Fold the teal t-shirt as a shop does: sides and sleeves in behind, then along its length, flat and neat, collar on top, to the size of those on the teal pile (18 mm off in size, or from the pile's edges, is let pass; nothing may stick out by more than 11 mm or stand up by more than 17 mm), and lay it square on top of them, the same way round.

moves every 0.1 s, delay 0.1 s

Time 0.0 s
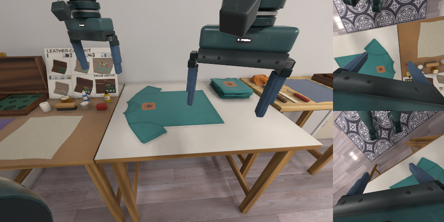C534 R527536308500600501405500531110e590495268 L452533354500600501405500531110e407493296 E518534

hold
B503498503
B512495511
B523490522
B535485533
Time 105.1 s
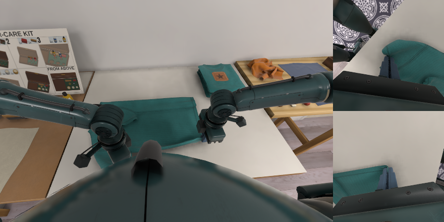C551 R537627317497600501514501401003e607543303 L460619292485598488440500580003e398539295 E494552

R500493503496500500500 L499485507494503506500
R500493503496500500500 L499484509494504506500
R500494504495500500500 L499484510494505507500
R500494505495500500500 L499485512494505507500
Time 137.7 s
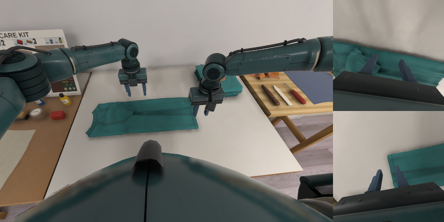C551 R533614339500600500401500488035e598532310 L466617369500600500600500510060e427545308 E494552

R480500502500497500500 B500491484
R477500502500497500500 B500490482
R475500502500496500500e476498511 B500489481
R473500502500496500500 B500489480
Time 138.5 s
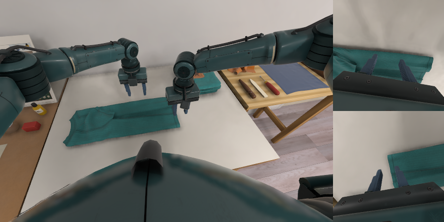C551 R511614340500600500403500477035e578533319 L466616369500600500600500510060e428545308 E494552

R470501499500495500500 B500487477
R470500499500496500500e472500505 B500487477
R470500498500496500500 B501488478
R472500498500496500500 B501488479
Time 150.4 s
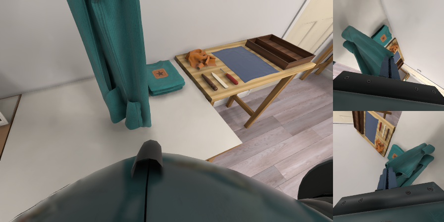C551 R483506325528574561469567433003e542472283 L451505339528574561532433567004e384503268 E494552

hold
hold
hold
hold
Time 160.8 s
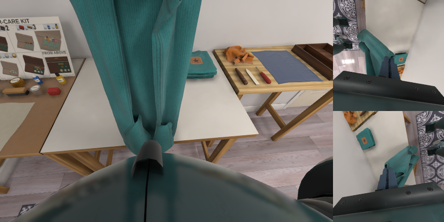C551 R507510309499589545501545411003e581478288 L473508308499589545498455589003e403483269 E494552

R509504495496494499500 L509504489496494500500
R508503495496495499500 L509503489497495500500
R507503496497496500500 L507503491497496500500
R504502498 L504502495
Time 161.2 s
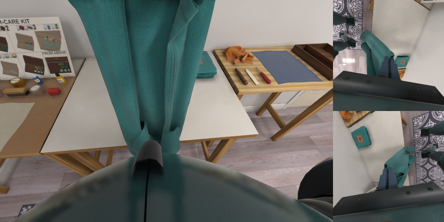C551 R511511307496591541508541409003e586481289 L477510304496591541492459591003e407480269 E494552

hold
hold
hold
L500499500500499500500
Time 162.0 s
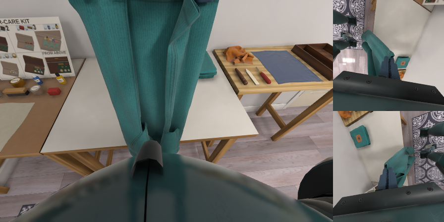C551 R511512307496591540509541409003e586481289 L477510304495591540491460591003e408479269 E494552

hold
hold
hold
hold
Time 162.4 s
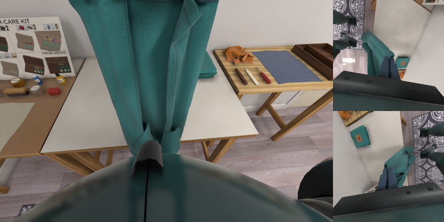C551 R511512307496591540509541409003e586481289 L477510304495591540491460591003e408479269 E494552

hold
hold
hold
hold
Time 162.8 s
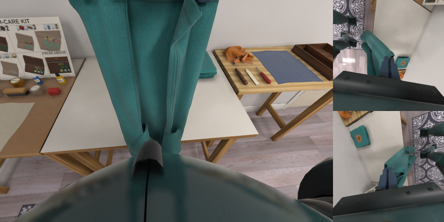C551 R511512307496591540509541409003e586481289 L477510304495591540491460591003e408479269 E494552

hold
hold
hold
hold
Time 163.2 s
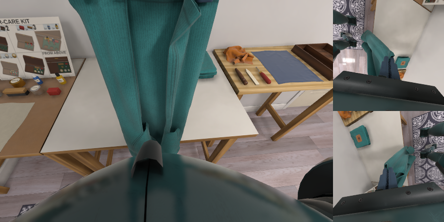C551 R511512307496591540509541409003e586481289 L477510304495591540491460591003e408479269 E494552

hold
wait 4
R500505499498499500500 L500505499499500499500
R501510499497499500500 L501510499497500499500
R501513499496500499500 L500513499496500499500
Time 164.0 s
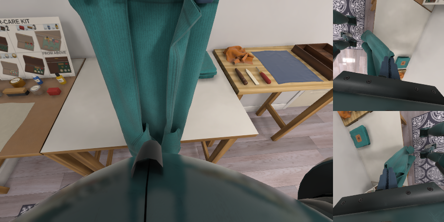C551 R511513307496592539509539408003e586482290 L477512303496592539491460591003e407480270 E494552

R500514499496500499500 L500514499495500500500
R499514500496500499500 L500515500495500500500
R500515500495500500500e502504503 L500515501496500499500
R501515501495500500500e502505504 L500515502496500499500
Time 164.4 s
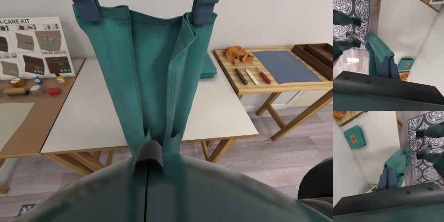C551 R511519307497594533509533406003e586484292 L477518303497594533491467594003e406483273 E494552

R500514503496500500500e501506506 L500515502495500500500
R499514505496500499500 L500515504495500500500
R499514507496500499500 L499514507496500500500
R499513510496500500500 L498513510497500499500e499506505
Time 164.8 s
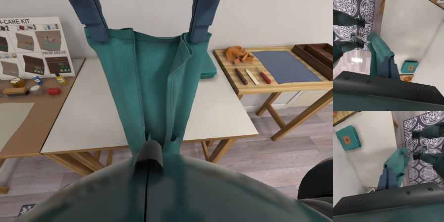C551 R511526308498596527510527404003e586487295 L477525305497596527490473596003e406486276 E494552

R499513512496500500500 L499512512497500499500
R499512514497500500500 L499512514497500500500
R498512515497500500500 L499512516497500500500
R498511516 L498512517
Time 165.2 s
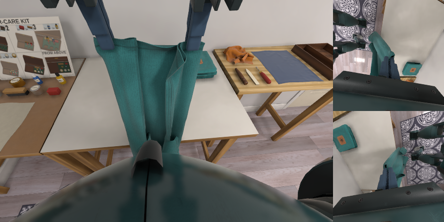C551 R510531314498598522510522403003e586491299 L476530310498598522490478597003e406489279 E494552

R498511517499500500500 L498512517499500500500
R498511517499500500500 L498512516499500500500
R498512517 L499512517
R499512517e498505505 L499512517
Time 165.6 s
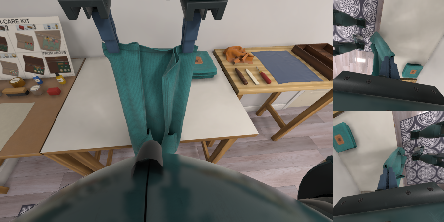C551 R510536321498598520509520402003e585494302 L475535318498598520490480597003e406492283 E494552

R499512516e498504504 L498512516
R498512516 L498512516
R498512516 L498512516e502504505
R498512516501499500500 L498513516501500500500
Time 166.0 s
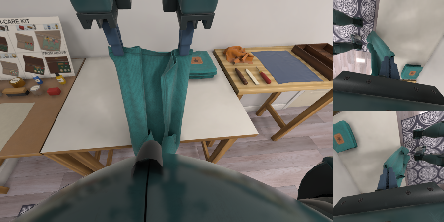C551 R509542329498598520509520402003e584497305 L475541325498598520490480597003e407495286 E494552

R498513516 L499513516
R498513516501500501500 L499514516
R499514516 L498514516501500500500
R499514515501500500500 L498513515
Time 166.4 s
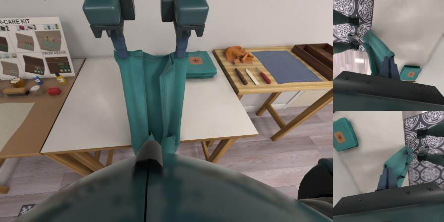C551 R508548336498598521510521403003e583501307 L474547332498598521490479597003e408498289 E494552

R498514515 L498513514
R498513515501500500500 L498514515501500500500
R498514515 L499515516
R499513515501500500500e497504503 L499514514501500500500
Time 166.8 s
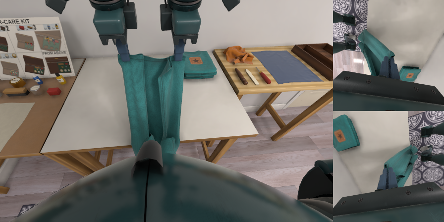C551 R508554342498597523510523403003e581504310 L473553339498597523490477597003e408502292 E494552

R498513514 L499513514
R498512514502500501500 L499513514502500500500e504504504
R498513514 L498513514
R499513514501500500500 L499512514502500500500
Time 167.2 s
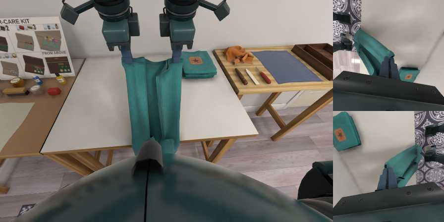C551 R507559348498597524510524403003e580506311 L473558345498597524490476597003e410504293 E494552

R499513513502500500500 L499513513
R499512512 L499512513501500500500
R499511512501500500500 L499511512502499500500
R498511512501500500500 L498511512
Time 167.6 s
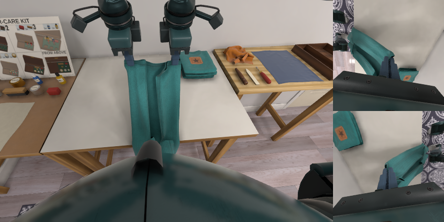C551 R506565354497596526509526404003e578510313 L472564351498596526490474596003e411508296 E494552

R498511512502500500500 L498512511501500500500
R499511512 L499511511
R499510511502500501500 L499510511502500500500
R499509510 L499509510
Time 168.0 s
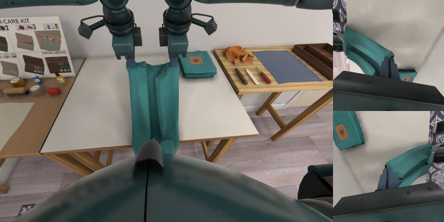C551 R506570360497596528509528405003e577513315 L472569356497596528490472595003e412511298 E494552

R499508509501500500500 L499509509502500501500
R499508509501500500500 L499509509
R499508508e497501501 L499507508501500500500
R500505504501500500500 L500504505
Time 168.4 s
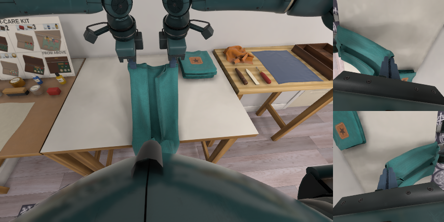C551 R505574364497595530509530405003e575514316 L471573360497595530490470595003e413513299 E494552

hold
hold
hold
hold
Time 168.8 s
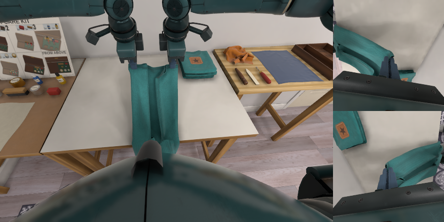C551 R505574364497595531509531405003e575514316 L471573361497595531490469595003e413513300 E494552

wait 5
R499503505 L499503504501500500500e502497500
R499505510501500500500 L499505509e504500502
R499507512502500500500 L499507512502500500500
R498508513502500500500 L499508513502500500500
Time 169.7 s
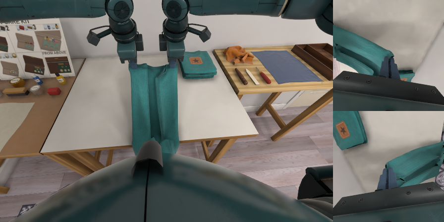C551 R505576368497595532509532406003e574516317 L471575364497595532490468594003e414514300 E494552

R498508514503500501500 L499508513502500500500
R498509514 L499509514503500500500
R499509515503500500500 L499510515503500501500
R498510516503500500500 L498510517503500501500
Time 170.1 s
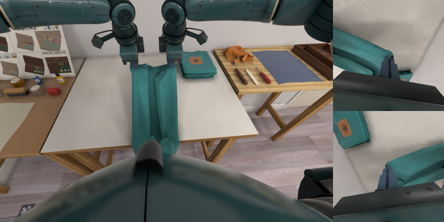C551 R504580374497593535509536407003e572519318 L470579371496593535491464593003e416517302 E494552

R498511517503500500500 L498510517503500500500
R498511517504500501500 L498511517504500500500
R499511517504500501500 L499511517504500500500
R498511518504500501500 L499511517504500500500
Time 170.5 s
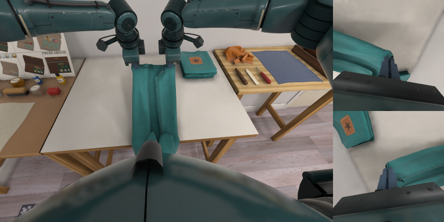C551 R504585381496592540509540409003e569523319 L469584378496592540491460591003e419521304 E494552

R498512518504500500500 L498511518505500500500
R498512518505499500500 L497512518505500501500e508507504
R498512518505500501500e492507502 L498513518505500501500e509507504
R498513518505500501500e491507502 L499513518505500500500e508509504
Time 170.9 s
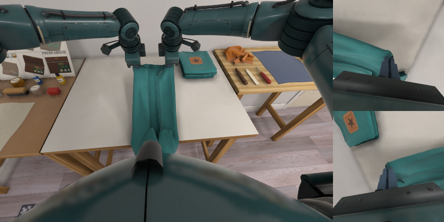C551 R503590389495589546509546412003e565527321 L468589386495589546491454588003e422525306 E494552

R498513518505500500500 L498513517505500500500
R498513518505500500500 L499512517505500500500
R498512518506500501500 L499513517505500501500
R499513517505500501500 L498513517505500501500
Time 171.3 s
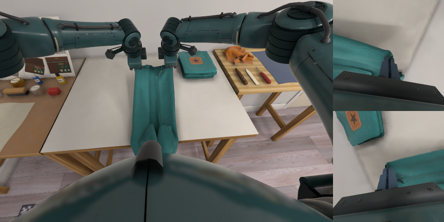C551 R502596397495585552509552415003e561531321 L468595394495585552491448585003e426530308 E494552

R499512517505500501500 L498512517506500501500
R498512516505500501500 L498511517506500500500
R498512516505500500500 L499512515505500500500
R499512515505500500500 L499511515505500501500
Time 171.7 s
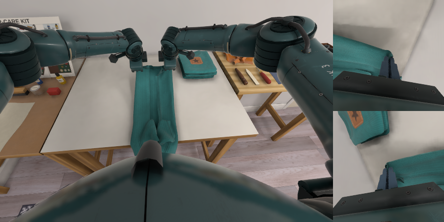C551 R501601403494582557508557418003e558536322 L467600400494582557492442581003e429534309 E494552

R499511515505500501500 L499511515505500501500
R498510514505500501500 L499510514504500500500
R498509513505500500500 L499509513504500500500
R498508512504500500500 L499509512504500500500
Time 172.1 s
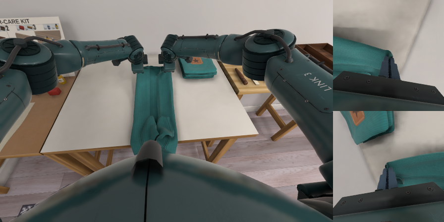C551 R501606409493578562508563423003e554541322 L466604406494578562492437578003e434540309 E494552

R500509512504500501500 L499508511504500500500
R499507510 L499507510504500500500
R500504506502500500500
R499501502 L500501502
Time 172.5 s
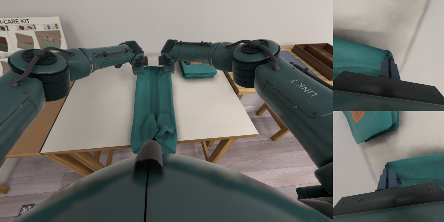C551 R500609414493575566508566426003e549546321 L466608411494575566492433574003e438546309 E494552

hold
hold
hold
hold
hold
L500500500
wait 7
R500499500
Re500498501 L500499500e500498501
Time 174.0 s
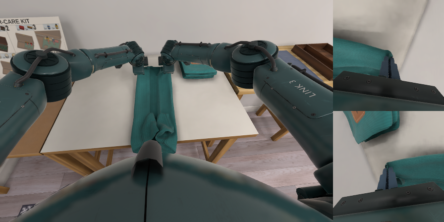C551 R500609414493574566508567426003e549546321 L466608411494574566492433574003e438546309 E494552

Re501499501 Le499499501
Re502503501 Le497502501
Re503505501 Le496505501
R500499500e504506501 Le496505501
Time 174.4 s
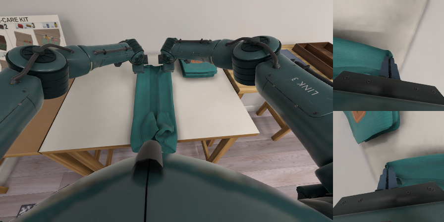C551 R500606414493574566508567426003e550544321 L466605411494574566492433574003e437543310 E494552

Re504506501 Le496506501
Re504507501 Le496507501
Re504508501 Le496508500
Re503508500 Le497509500
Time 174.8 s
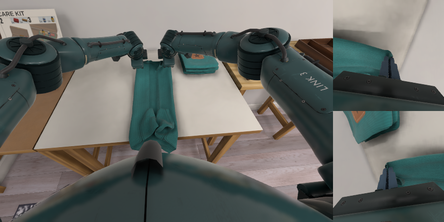C551 R500598414493574566508567426003e551539322 L466597411494574566492433574003e436539310 E494552

R500500500e502509500 Le497509499
Re502510500 L500500501e498509500
Re502508500 L500500501e499508500
R500500500 Le499506500
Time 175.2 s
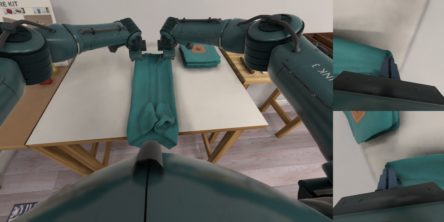C551 R500589414493574566507567426003e553534322 L466588411494575566492433574003e435534309 E494552

Re500504500 Le499504500
hold
R500501500
hold
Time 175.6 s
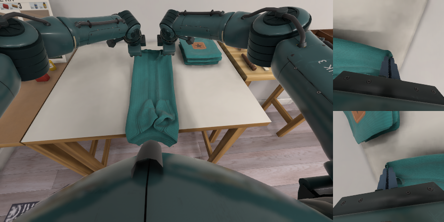C551 R500586414493575566507567426003e553532321 L466585411494574566492433574003e434532309 E494552

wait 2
L500501500
hold
R500502501 L500502501
R500506502 L500506502
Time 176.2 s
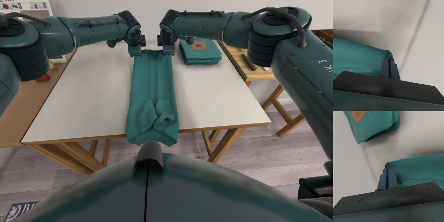C551 R501586414493574566507567426003e553532322 L466585411494574566492433574003e435532309 E494552

R499509503501500500500 L500509503501500501500
R499511504502500500500 L499511504
R499513505 L500513504502500500500
R499514505501500500500 L500514505
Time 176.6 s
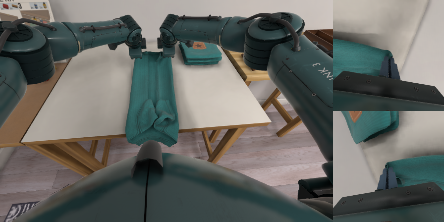C551 R500590416493574567507568427003e551536322 L466589412493574567493433573003e436535310 E494552

R499515505502500500500 L499515505
R500515505 L500515505501500500500
R500515506502500500500 L500515505502500501500
R500515506 L499515505502500501500
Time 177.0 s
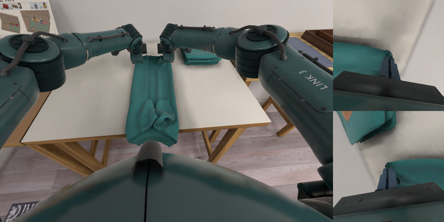C551 R500597418493572569507569428003e547541321 L466596414493573568493431572003e440541310 E494552

R499514505 L500514505502500500500
R499513504501500500500 L500513504
R500512504502501501500 L500511504501500500500
R499510504 L500510503
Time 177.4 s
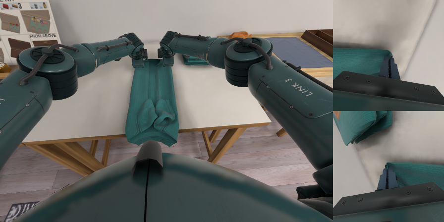C551 R500603420493571570507570429003e543546320 L465602416493571570493430571003e444546309 E494552

R500507503501500500500 L500507502501500501500
L500503501
hold
hold
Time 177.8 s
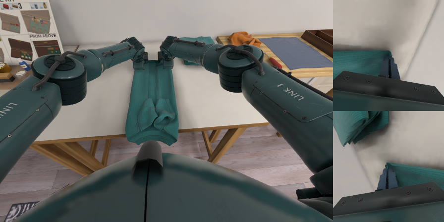C551 R500605421493570571507571430003e542548320 L465604417492571570493429570003e446548309 E494552

hold
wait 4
R500500501500500500510 L500500502500500500510
R500499503 L500499503
R499499503499500500500 L500499503
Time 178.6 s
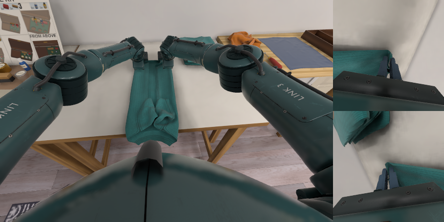C551 R500604421493570571507571430013e541548320 L465603418492570571493429570013e447549309 E494552

R499501502499500500507 L500500502500500500507
R500500503 L500498503
R500500501 L500499502
R500496497 L501495498
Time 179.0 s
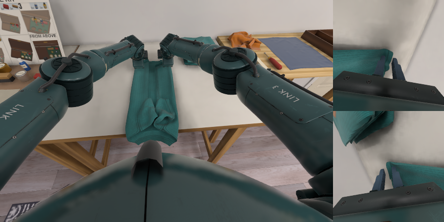C551 R500604422493571571507571430020e538549319 L465603419492571570493429570020e450549309 E494552

R501492492 L501491493
R502489489 L500489490
R502488488 L501489489
R502489489e516482503 L501489489e482479500
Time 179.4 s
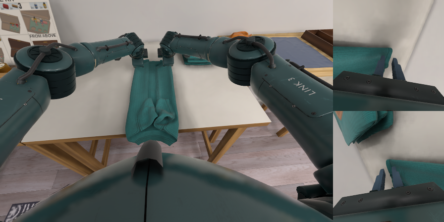C551 R500599418493570571507571430020e548542321 L466598415492570571493429570020e439542310 E494552

R502489488499500500503 L500489487499500499503
R503486479495500499500 L500487479494500499500
R505484469490500499504 L500485470490500499504
R506482465488500499500 L501483465489500499500
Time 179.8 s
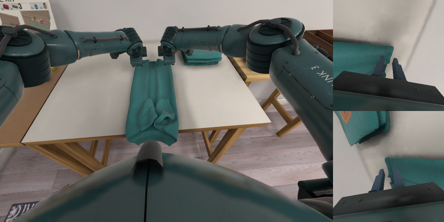C551 R501594409494575566507566425025e557534322 L466593406493575565493434575025e431533309 E494552

R507482464488500499500 L501484464488500499503
R507482464488499499500e520477496 L500485464488500499500
R506482465488499499505 L500484465488500499500e485480493
R506483465488500498500 L501484465487500499500e487482492
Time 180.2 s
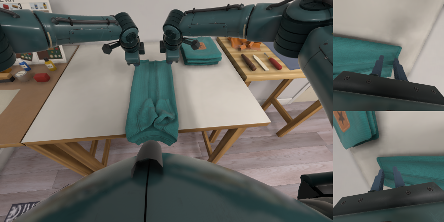C551 R504586394495585552508552415030e566524320 L466586390494585552492448585028e422524306 E494552

R506484465488500498500 L501485465488500499503e488485493
R504490470490500499500 L502491470490500499500e489489493
R503496474492500499500 L502496474492500499500
R503500473492500499500 L503500473492500499500
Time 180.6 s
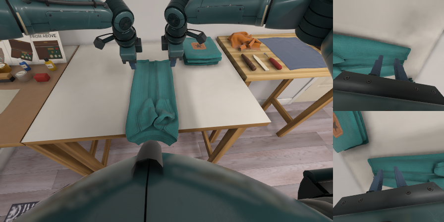C551 R506582381497592539509539408030e571520318 L467582377495592539491461592031e417519303 E494552

R503500469492500499504 L503500470492500499503
R503500465491500499500 L504500466491500499500
R504500463490500499500 L504500463490500499500e491493494
R504500461490500499500 L504500461490500499500e492492494
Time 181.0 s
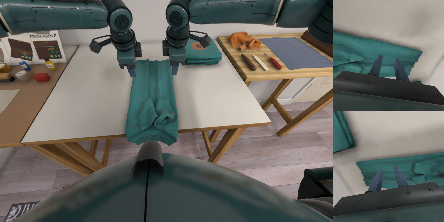C551 R508582366498596527509527404034e576518317 L469582362497596527490473596034e413517300 E494552

R504500460490500499503 L503499460490500499504
R504500460490500499500e509495496 L504500460489500499500
R504500461490500499500e508495496 L504500462490500499500
R503500464490500499500e507497497 L504500464491500499500
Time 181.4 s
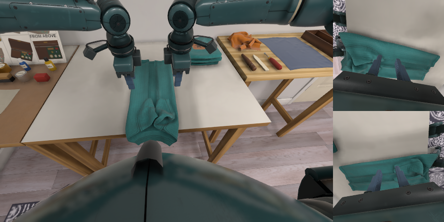C551 R510582349499599513509513401037e580516315 L470582345498599512490488599038e409515298 E494552

R503500467491500499503 L503500467491499499500
R503499472492500499500 L503500472492500499500
R502500478494500500500 L502500477494500500503
R501500488496500500500 L501500487496500500500
